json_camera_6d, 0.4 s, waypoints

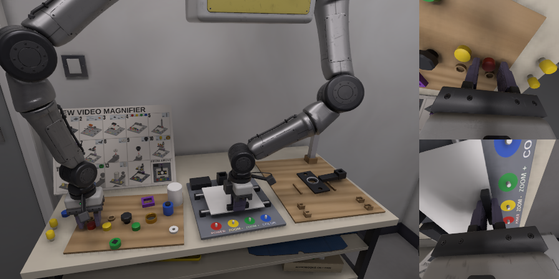R 92 213 835, -1 91 41, 23 40 -89, 13. L -366 249 785, -1 91 41, -97 9 -21, 36. Base. Camera 584, 1 -91 -41
{"right": {"position": [0.092, 0.213, 0.835], "rotation": [0.974, -0.083, 0.211, 0.227, 0.397, -0.889], "gripper": 0.013}, "left": {"position": [-0.366, 0.249, 0.785], "rotation": [0.232, 0.404, -0.885, -0.973, 0.089, -0.214], "gripper": 0.036}, "base": [0.000, 0.000, 0.000]}

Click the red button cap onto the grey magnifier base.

{"right": {"position": [0.093, 0.213, 0.835], "rotation": [0.974, -0.085, 0.211, 0.227, 0.397, -0.889], "gripper": 0.022}, "left": {"position": [-0.365, 0.260, 0.790], "rotation": [0.233, 0.403, -0.885, -0.973, 0.089, -0.215], "gripper": 0.036}, "base": [0.000, 0.000, 0.000]}
